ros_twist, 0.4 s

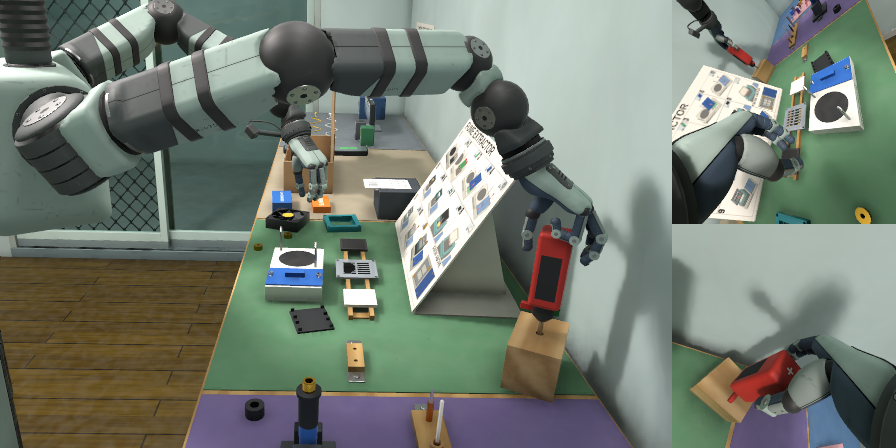R 605 -535 201, 0 1 -100, 54 -84 0, 60, tips 13 3 105, 20 75 105, 5 76 105, -8 34 56. L 528 11 126, 0 0 -100, -20 98 0, 20, tips 12 -23 105, 20 -55 106, 5 -56 105, -9 -34 56. Base. Camera -9 -966 495, 49 79 -36, 85 -52 3

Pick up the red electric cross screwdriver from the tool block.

right_twist: {linear: {x: 0.000, y: 0.000, z: 0.000}, angular: {x: 0.00, y: 0.00, z: 0.00}}
right_gripper: {position: 0.050}
right_thumb: {thumb_x: 0.000, thumb_y: 0.013, thumb_z: 0.000}
right_index: {index_x: 0.000, index_y: -0.012, index_z: 0.000}
right_middle: {middle_x: 0.000, middle_y: -0.012, middle_z: 0.000}
right_ring: {ring_x: 0.000, ring_y: 0.000, ring_z: 0.000}
left_twist: {linear: {x: 0.000, y: 0.000, z: 0.000}, angular: {x: 0.00, y: 0.00, z: 0.00}}
left_gripper: {position: 0.008}
left_thumb: {thumb_x: 0.000, thumb_y: -0.017, thumb_z: 0.002}
left_index: {index_x: 0.000, index_y: 0.016, index_z: 0.002}
left_middle: {middle_x: 0.000, middle_y: 0.013, middle_z: 0.000}
left_ring: {ring_x: 0.000, ring_y: 0.000, ring_z: 0.000}
cmd_vel: {linear: {x: 0.000, y: 0.000}, angular: {z: 0.000}}
